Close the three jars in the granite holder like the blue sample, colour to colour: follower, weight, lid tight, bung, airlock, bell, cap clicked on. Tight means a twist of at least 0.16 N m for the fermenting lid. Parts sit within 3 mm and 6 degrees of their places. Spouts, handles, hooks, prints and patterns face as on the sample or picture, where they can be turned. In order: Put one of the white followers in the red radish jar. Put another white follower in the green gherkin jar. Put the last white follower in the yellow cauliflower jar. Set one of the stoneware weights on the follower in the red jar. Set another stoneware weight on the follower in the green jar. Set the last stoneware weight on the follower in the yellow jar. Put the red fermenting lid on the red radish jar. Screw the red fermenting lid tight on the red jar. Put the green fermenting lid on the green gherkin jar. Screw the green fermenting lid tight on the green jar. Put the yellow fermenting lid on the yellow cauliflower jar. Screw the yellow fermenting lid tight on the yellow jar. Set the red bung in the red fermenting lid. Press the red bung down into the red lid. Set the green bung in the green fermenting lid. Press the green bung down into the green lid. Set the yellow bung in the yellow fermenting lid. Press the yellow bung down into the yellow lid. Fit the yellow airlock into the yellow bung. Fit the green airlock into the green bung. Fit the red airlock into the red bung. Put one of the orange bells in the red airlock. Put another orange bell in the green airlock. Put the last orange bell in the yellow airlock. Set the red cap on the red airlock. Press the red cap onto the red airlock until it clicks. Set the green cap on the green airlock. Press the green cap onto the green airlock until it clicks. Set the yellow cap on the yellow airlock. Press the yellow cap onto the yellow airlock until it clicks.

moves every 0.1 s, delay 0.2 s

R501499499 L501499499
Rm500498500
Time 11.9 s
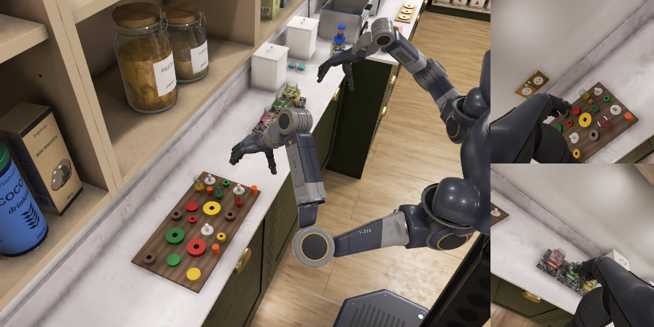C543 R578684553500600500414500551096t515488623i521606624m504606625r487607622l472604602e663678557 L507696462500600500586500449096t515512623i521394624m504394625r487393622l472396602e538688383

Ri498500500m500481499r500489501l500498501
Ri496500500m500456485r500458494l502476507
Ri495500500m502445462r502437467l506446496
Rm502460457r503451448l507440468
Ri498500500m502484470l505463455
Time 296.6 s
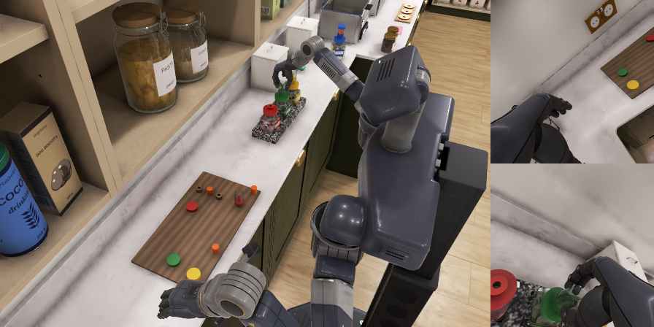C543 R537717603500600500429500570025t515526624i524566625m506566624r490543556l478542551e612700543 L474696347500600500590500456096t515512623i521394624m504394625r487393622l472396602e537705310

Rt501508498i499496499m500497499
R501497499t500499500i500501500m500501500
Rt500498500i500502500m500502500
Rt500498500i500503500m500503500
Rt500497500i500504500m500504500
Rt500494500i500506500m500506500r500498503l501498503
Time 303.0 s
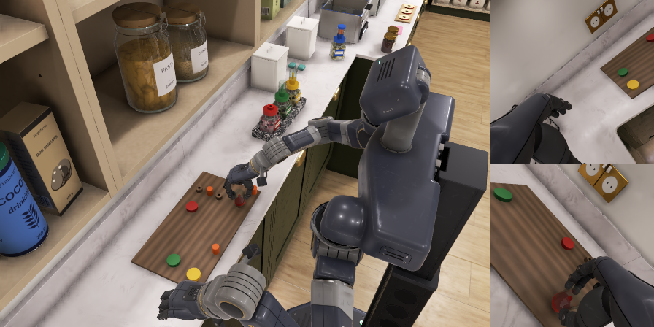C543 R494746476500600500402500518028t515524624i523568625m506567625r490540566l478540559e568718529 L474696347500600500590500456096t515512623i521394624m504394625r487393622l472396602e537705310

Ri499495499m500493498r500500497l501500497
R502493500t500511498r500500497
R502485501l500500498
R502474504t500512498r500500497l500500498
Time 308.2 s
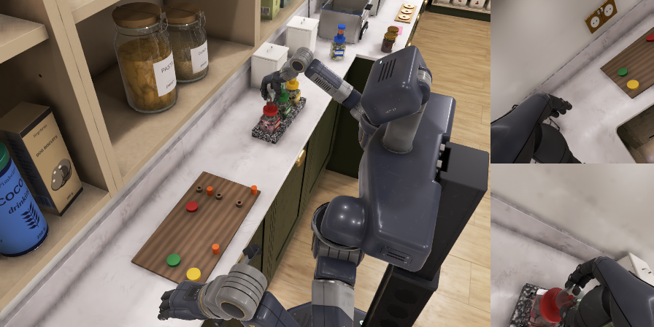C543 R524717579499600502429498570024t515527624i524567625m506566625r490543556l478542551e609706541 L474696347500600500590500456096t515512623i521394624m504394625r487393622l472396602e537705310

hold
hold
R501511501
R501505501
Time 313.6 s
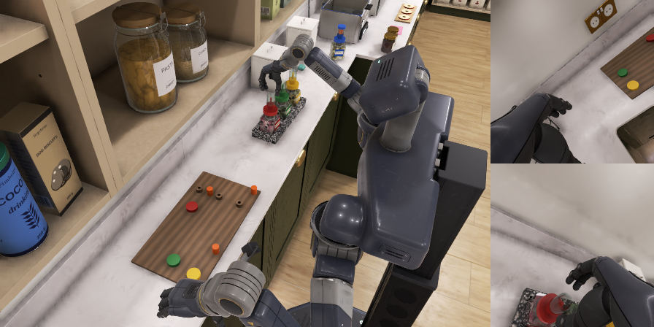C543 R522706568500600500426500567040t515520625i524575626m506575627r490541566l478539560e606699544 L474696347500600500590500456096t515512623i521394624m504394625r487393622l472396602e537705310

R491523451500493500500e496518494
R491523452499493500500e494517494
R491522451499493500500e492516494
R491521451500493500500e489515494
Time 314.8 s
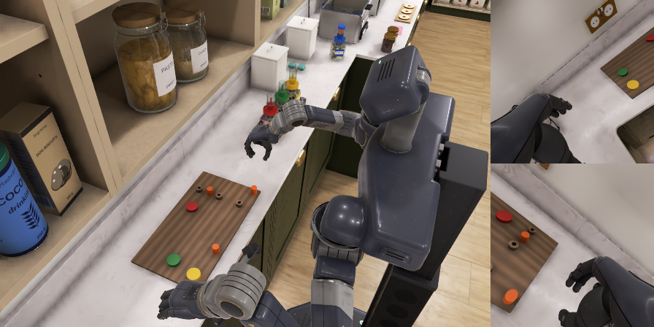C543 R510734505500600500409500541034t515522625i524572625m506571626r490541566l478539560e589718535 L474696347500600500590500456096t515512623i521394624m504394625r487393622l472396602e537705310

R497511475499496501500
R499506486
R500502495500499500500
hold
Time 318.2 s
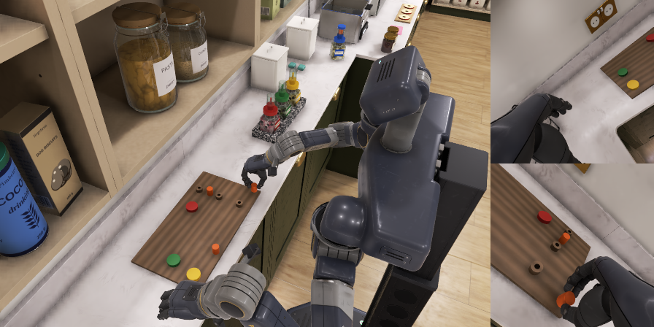C543 R507744494500600500407500536015t515530624i524561625m507561626r490540562l479539556e587723532 L474696347500600500590500456096t515512623i521394624m504394625r487393622l472396602e537705310

R510474543500506500500i499496499r500500497l500501498e519486512
R510475546500506500500t500509498l501501498e521485512
R510476547500506500500r500501497l500501498e520486509
R510476547500507500500m499495498l500501498e518487508
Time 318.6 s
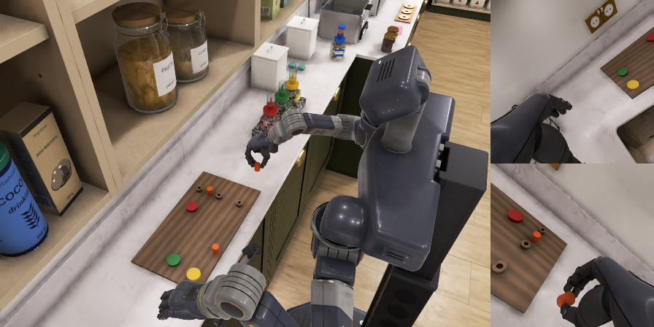C543 R511733510500600500410500543015t515530624i524561625m507560625r490540559l479540554e595717536 L474696347500600500590500456096t515512623i521394624m504394625r487393622l472396602e537705310

R510476546500507500500e515486508
R510476546500506500500r500501499l500501498e513486507
R511475546500506500500t501510498m500494498e511485507
R511475546500507500500i499495499r499501499e510484507
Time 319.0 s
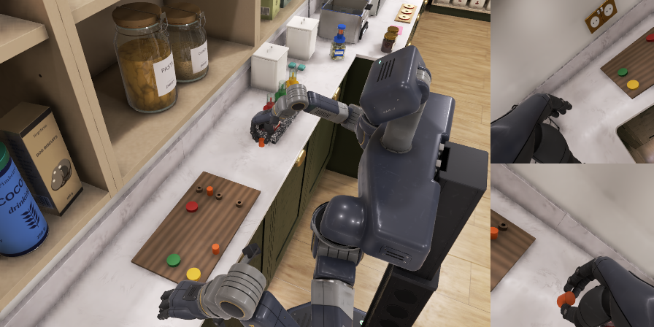C543 R515723531500600499415500552015t515531624i524561625m506560625r490541557l478541552e602711540 L474696347500600500590500456096t515512623i521394624m504394625r487393622l472396602e537705310

R510476546501507500500t501511497r499501499e508482507
R510476546501506500500i499495498m500494497
R510475546500506500500
R510475546500507500500
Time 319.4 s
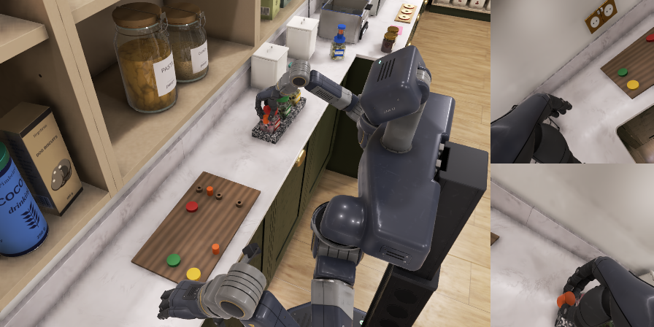C543 R520711555500600500421500561014t515531625i523561625m506560625r490543556l478542551e606703543 L474696347500600500590500456096t515512623i521394624m504394625r487393622l472396602e537705310

R510476545501507500500
R509479542501506500500e502482505
R508483536501505501500e501483504
R506494523
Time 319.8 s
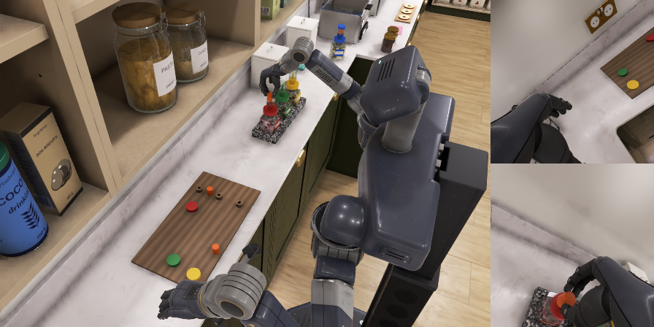C543 R523702572500600500427500568014t515531625i523561625m506560625r490543556l478542551e606695545 L474696347500600500590500456096t515512623i521394624m504394625r487393622l472396602e537705310

R504505510500502500500
R502507503
hold
hold
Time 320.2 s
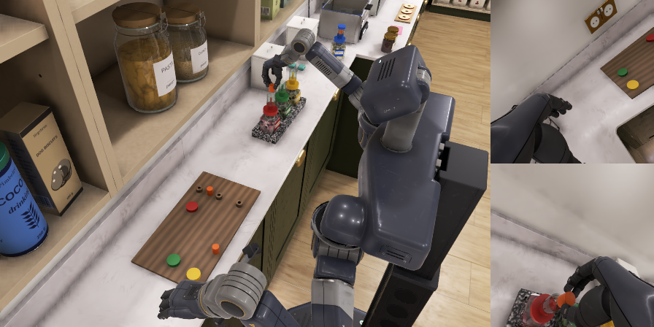C543 R525702579500600499429500571014t515531625i523561625m506560625r490543556l478542551e606694545 L474696347500600500590500456096t515512623i521394624m504394625r487393622l472396602e537705310

hold
hold
R501499499
R501499498
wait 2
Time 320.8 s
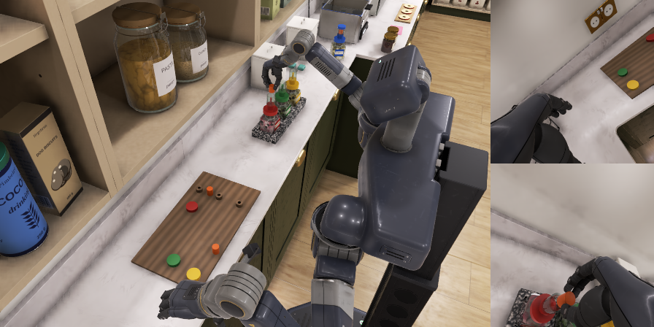C543 R524702579500600500429500571014t515531625i523561625m506560625r490543556l478542551e606694545 L474696347500600500590500456096t515512623i521394624m504394625r487393622l472396602e537705310

hold
R500502500
R500506500
R500508500
R500507500
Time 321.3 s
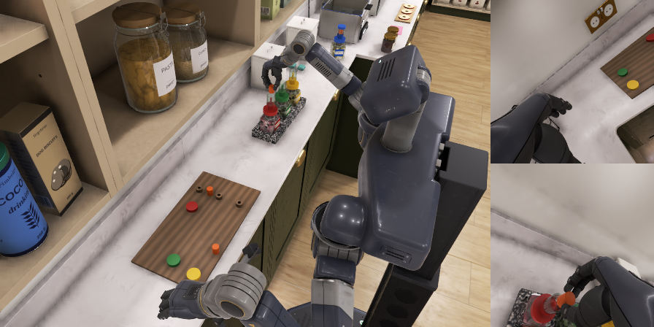C543 R524704579500600499429500571014t515531625i523561625m506560625r490543556l478542551e606695545 L474696347500600500590500456096t515512623i521394624m504394625r487393622l472396602e537705310

R501508500
R501508500
R501508500
R501507499
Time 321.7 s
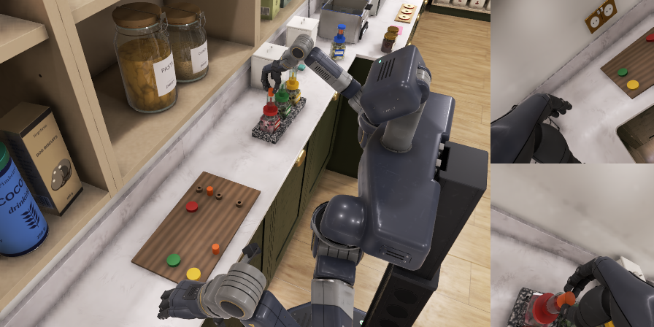C543 R524707579500600500429500571014t515531625i523561625m506560625r490543556l478542551e606698544 L474696347500600500590500456096t515512623i521394624m504394625r487393622l472396602e537705310

R502504499
R502501500t501509497i500497499m500495498
R501500500t500503500i500499500m500498500
Rt500499500i500501500m500501500
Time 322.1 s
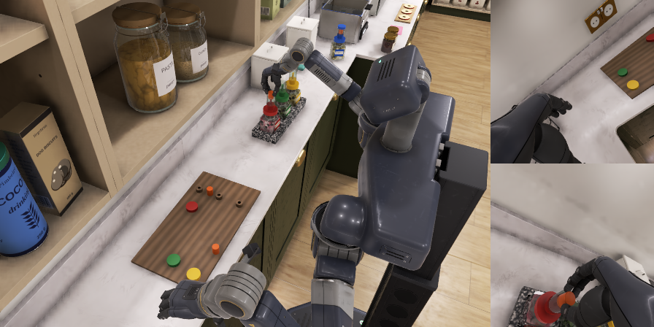C543 R524709579500600500429500571015t515531624i524561625m506560625r490543556l478542551e607699544 L474696347500600500590500456096t515512623i521394624m504394625r487393622l472396602e537705310

Rt500498500i500502500m500502500
Rt500497500i500503500m500503500
Rt500496500i500504500m500504500
Rt500495500i500506500m500507500r500500503l500498504
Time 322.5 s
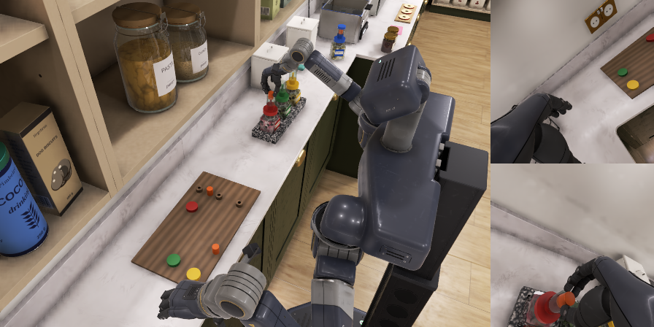C543 R524709579500600500429500571019t515528625i524563625m506562625r490543556l478542551e607699544 L474696347500600500590500456096t515512623i521394624m504394625r487393622l472396602e537705310

Rr500499504l500499503
Rt500499500m500504500r500498507l501498505
Ri500502501r500499504l501499503
Rr500501503
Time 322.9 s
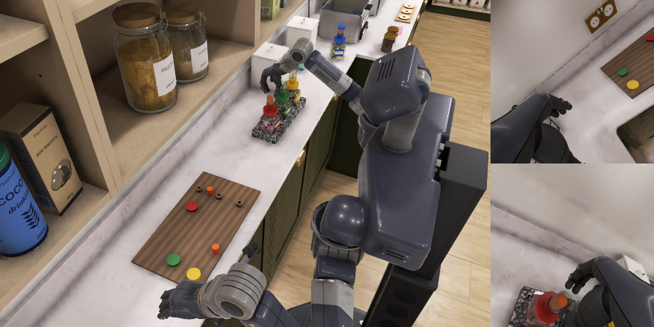C543 R524709579500600500429500571030t514523625i524569625m506569625r490541560l478540554e607699544 L474696347500600500590500456096t515512623i521394624m504394625r487393622l472396602e537705310

Ri500501500r500500502l500500502
Rr500500502
Rl500500502
Rr500500502
R501498500t501498500i500502500m500502500l501500501
R501493500r500499501l501500501
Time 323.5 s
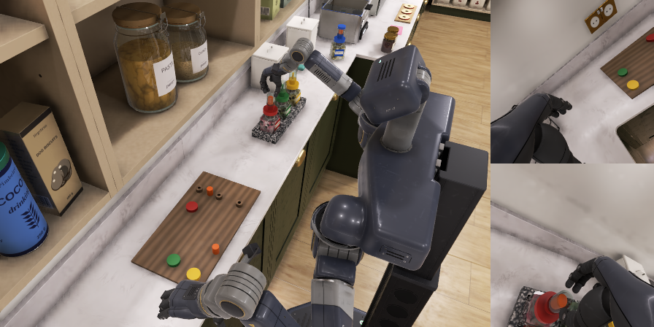C543 R524709579500600500429500571031t515524625i524570625m506570625r490541565l478539559e607699544 L474696347500600500590500456096t515512623i521394624m504394625r487393622l472396602e537705310

R501488497i500501500
R498484489500499500500
R494484479500497500500i500499500e496489504
R491495466500496500500m500499500
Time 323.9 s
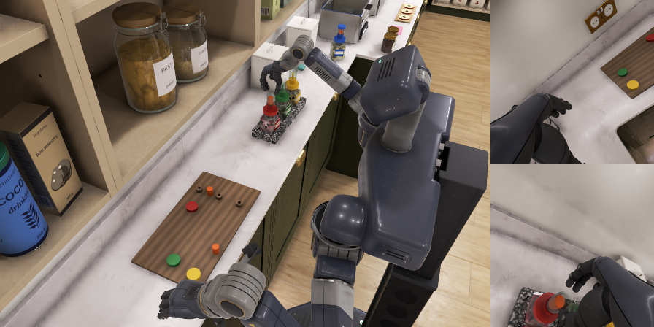C543 R524705577500600500429500570034t515522625i524572625m507572625r490540566l479539559e606697545 L474696347500600500590500456096t515512623i521394624m504394625r487393622l472396602e537705310

R489508456500495500500
R487513453500494500500
R486514453500495500500e491510498
R486515453500495500500e489508498
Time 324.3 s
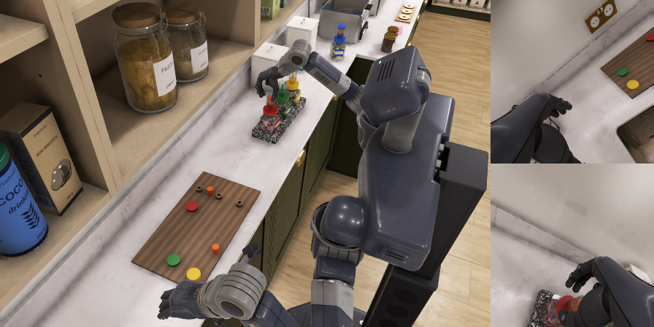C543 R518706560500600500424500565033t515522625i524571625m506571625r490540566l479539559e603699544 L474696347500600500590500456096t515512623i521394624m504394625r487393622l472396602e537705310

R487514453500494500500e486508498
R487514453499494500500e483508498
R487514453499495500500e481507498
R487514454500495500500
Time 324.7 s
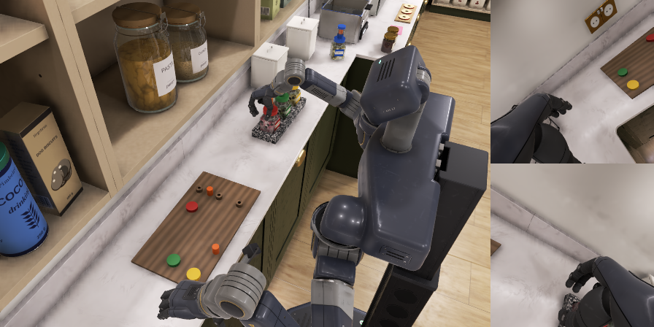C543 R512713538500600500418500558033t515522625i524571625m506571625r490540566l479539559e597702544 L474696347500600500590500456096t515512623i521394624m504394625r487393622l472396602e537705310

R486514454500494500500
R484515455499494500500
R481516457499494500500e471504494
R476517460500493500500e469502493
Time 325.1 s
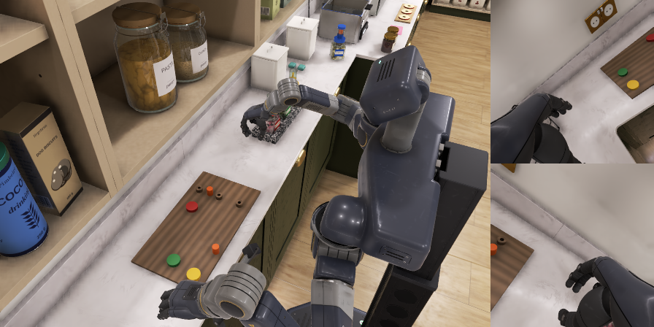C543 R503720515500600500413500550033t515522625i524571625m506571625r490540566l479539559e586706542 L474696347500600500590500456096t515512623i521394624m504394625r487393622l472396602e537705310

R473518463500493500500e468503490
R470520466500493501500e469504488
R467520470500493501500e470504487
R464520475500492500500e471503486
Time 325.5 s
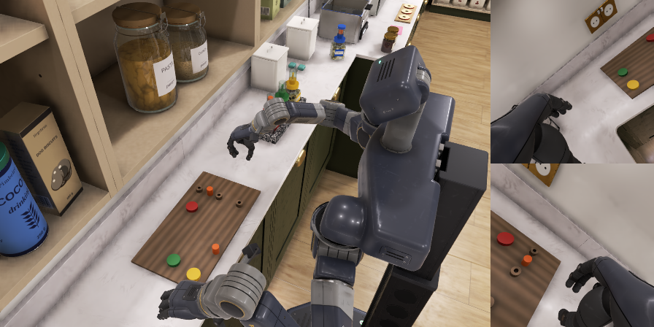C543 R492728501500600500409500541033t515522625i524571625m506571625r490540566l479539559e572707538 L474696347500600500590500456096t515512623i521394624m504394625r487393622l472396602e537705310

R462520479500492501500e474502485
R464519484499493501500e477502485
R468517489500494501500e480501487
R477512494500496501500
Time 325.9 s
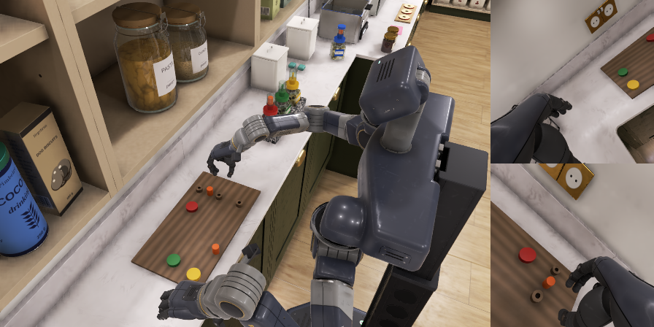C543 R475737491501600500405501530033t515522625i524571625m506571625r490540566l479539559e559707531 L474696347500600500590500456096t515512623i521394624m504394625r487393622l472396602e537705310

R486506498
R494501500500499501500
hold
R502499501
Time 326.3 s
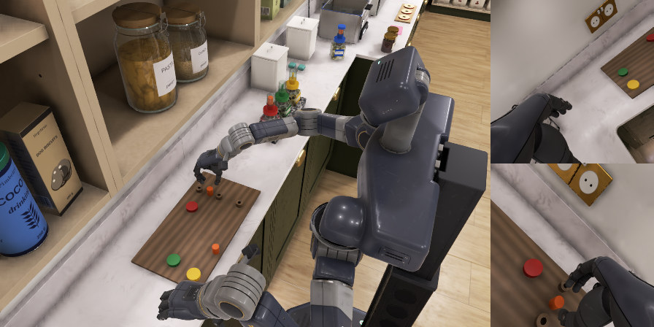C543 R467741489500600500404500526033t515522625i524571625m506571625r490540566l479539559e555708528 L474696347500600500590500456096t515512623i521394624m504394625r487393622l472396602e537705310

hold
hold
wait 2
R501499501
hold
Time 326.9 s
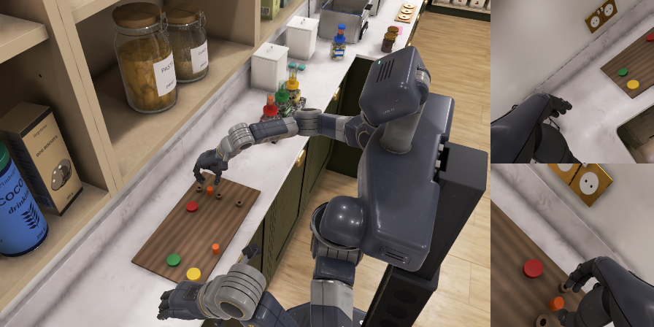C543 R467741489500600500404500526033t515522625i524571625m506571625r490540566l479539559e555708528 L474696347500600500590500456096t515512623i521394624m504394625r487393622l472396602e537705310

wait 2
R502505501
R502510501
R502517501499500500500
R502521501
R501517501
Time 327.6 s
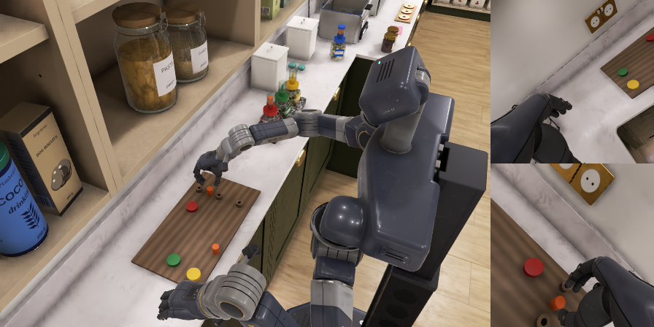C543 R468744489500600500404500526033t515522625i524571625m506571625r490540566l479539559e557710528 L474696347500600500590500456096t515512623i521394624m504394625r487393622l472396602e537705310

R501511501t500505500i500496500m500496500
Rt500506500i500495500m500495500
Rt500506500i500495500m500495500
Rt500506500i500495500m500495500
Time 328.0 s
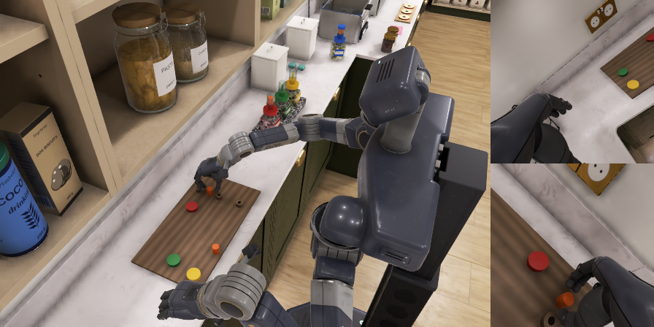C543 R468751489500600499404500526030t515524625i524569625m506569625r490540566l479539559e558713527 L474696347500600500590500456096t515512623i521394624m504394625r487393622l472396602e537705310

Rt500505500i500495500m500495500
Rt499505500i500495500m500495500
Rt499501500i500495500m500494500
Rt500505498i499499499m500498499
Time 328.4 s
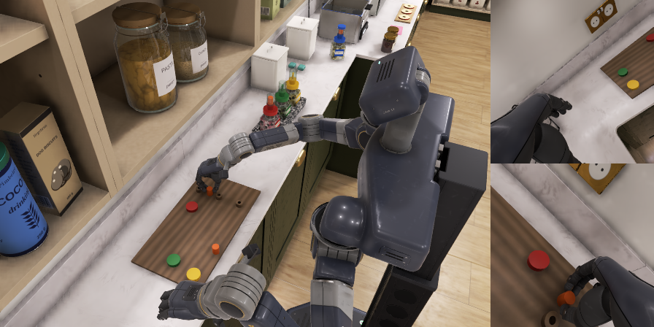C543 R468751489500600500404500526017t515530625i524562626m507562626r490540566l479539559e558713527 L474696347500600500590500456096t515512623i521394624m504394625r487393622l472396602e537705310

Rt501510497i499498499m500497498r500500498l500500498
Rt502515495i499497498m499496497r500500497
Rt502513496i499495498r500500497l501500497
Rm500494498r500500497
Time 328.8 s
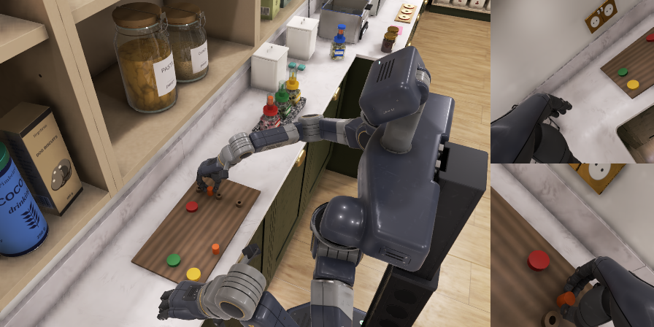C543 R468751489500600500404500526015t515531624i524562625m507562626r490540565l479539558e558713527 L474696347500600500590500456096t515512623i521394624m504394625r487393622l472396602e537705310

R501493500t501511497i499493498r500500497l501501498e498494502
R501484500r500500497l500500498e496490503
R502472501e494486504
R502463501i499494499m499494497r500501497l500500498e491482504
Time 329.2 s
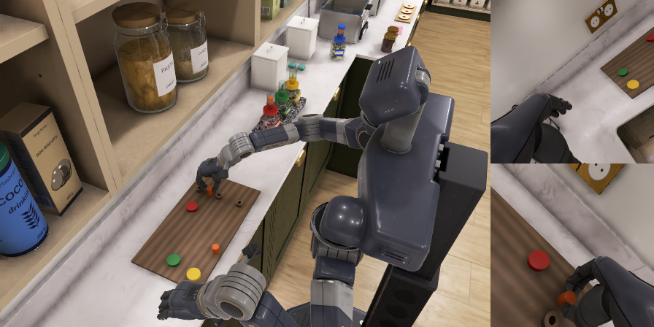C543 R468749489500600500404500526014t515532624i524562625m507562626r490540561l479540555e557711527 L474696347500600500590500456096t515512623i521394624m504394625r487393622l472396602e537705310

R504457501500501500500e491480504
R508456502r500501497l500501498e493479505
R515458505500502500500e499481508
R523462509500504500500e505485510
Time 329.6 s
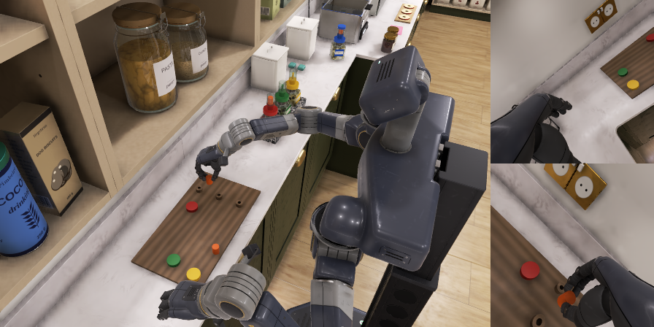C543 R469732490500600500404500527014t515532624i524562626m506561625r490541558l479540553e554702530 L474696347500600500590500456096t515512623i521394624m504394625r487393622l472396602e537705310

R531470513500505500500i499494498r500501499l500501499e512490512
R536478514500505500500e517494513
R533486513500504500500
R529492512500504499500
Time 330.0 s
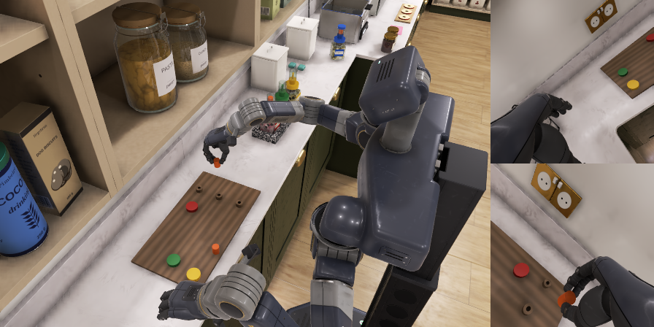C543 R479717494499600500406499533014t515532624i524562625m506561625r490542557l478541551e559698535 L474696347500600500590500456096t515512623i521394624m504394625r487393622l472396602e537705310

R532492517500505499500
R537491525500506499500
R538490534500507500500e537502513
R536490540500506500500e541501512
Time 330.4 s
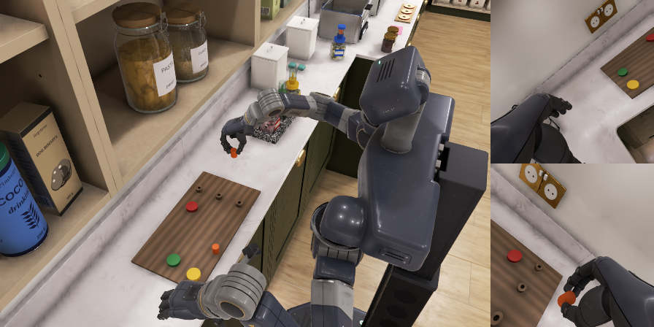C543 R493713501500600500408500540014t515532624i524561625m506561625r490542556l478541551e570699540 L473696347500600500590500456096t515512623i521394624m504394625r487393622l472396602e537705310

R530491545500505499500e540503509
R524493549500505499500e538504506
R520493551500505500500e534503503
R518493551500505500500e531502502
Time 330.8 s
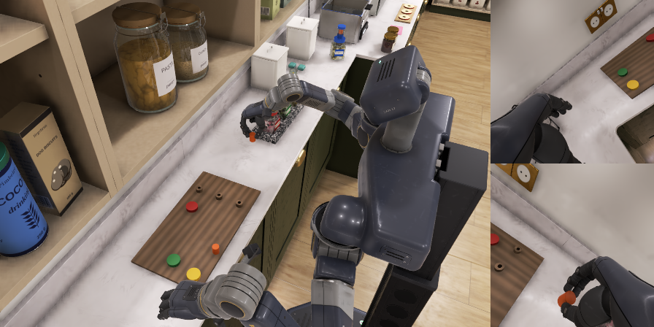C543 R508709519500600500412500548014t515532624i524561625m506561625r490542556l478541551e588700544 L474696347500600500590500456096t515512623i521394624m504394625r487393622l472396602e537705310

R519493551500505500500e527500500
R519493551500505500500e525498500
R519493550500505500500
R519493551501505500500
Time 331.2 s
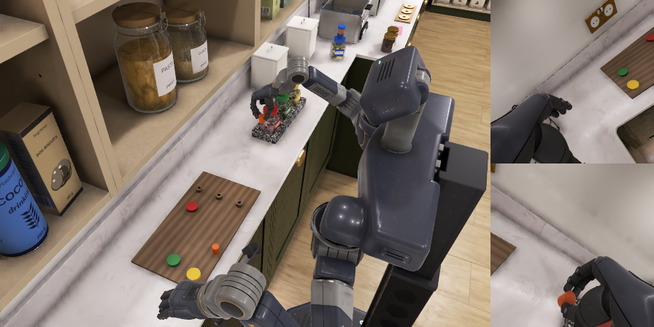C543 R516706542500600499416500555014t515532624i524561625m506561625r490542556l478541551e601701544 L474696347500600500590500456096t515512623i521394624m504394625r487393622l472396602e537705310

R519493551501505500500
R518493550501505500500e512494500
R518493550501505500500e511491501
R519493550500505500500e507489502
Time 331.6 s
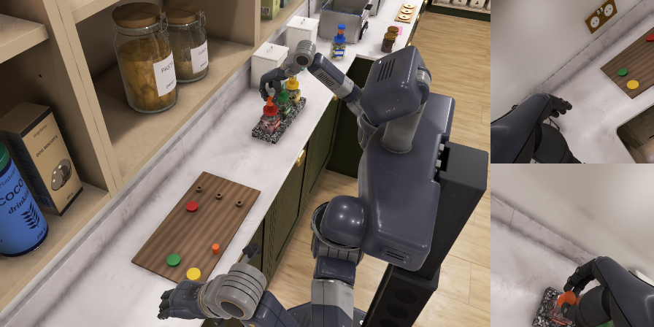C543 R524703565500600499421500561014t515532624i524561625m506561625r490542556l478541551e607699544 L474696347500600500590500456096t515512623i521394624m504394625r487393622l472396602e537705310

R519493550500505500500e503488503
R519493550501505500500e501488503
R518494547501505500500e498488503
R515496540501504500500e497488503
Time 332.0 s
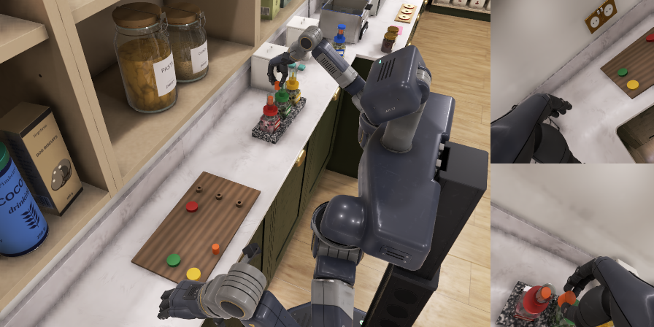C543 R532700588500600499425501567014t515532624i524561625m506561625r490542556l478541551e609693545 L474696347500600500590500456096t515512623i521394624m504394625r487393622l472396602e537705310

R509503525501503500500
R504509510
R501507502
hold
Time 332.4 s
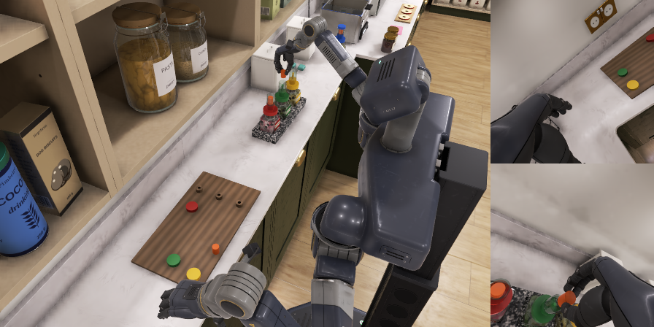C543 R537701603500600500429501570014t515532624i524561625m506561625r490542556l478541551e608691546 L474696347500600500590500456096t515512623i521394624m504394625r487393622l472396602e537705310

hold
hold
R501500499
hold
